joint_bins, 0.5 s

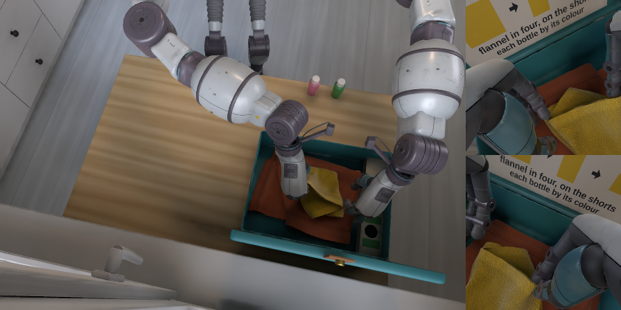R joints 106 4 -81 62 53 -69 75, 909 193 868, -13 26 -96, 97 -16 -17, 0, tips 20 49 154, 31 63 155, 8 58 153. L joints 118 36 -103 49 114 -60 -6, 942 330 883, -34 -13 -93, -91 31 28, 26, tips 22 -36 152, 30 -83 154, 6 -83 154. Torso joints 410. Camera 1217 38 1873, -37 -4 -93, 0 100 -4

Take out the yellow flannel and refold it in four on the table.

128 128 128 128 128 129 128 0 128 128 128 128 128 128 128 128 128 126 124 129 121 128 126 130 62 128 137 131 128 124 130 128 126 129 128
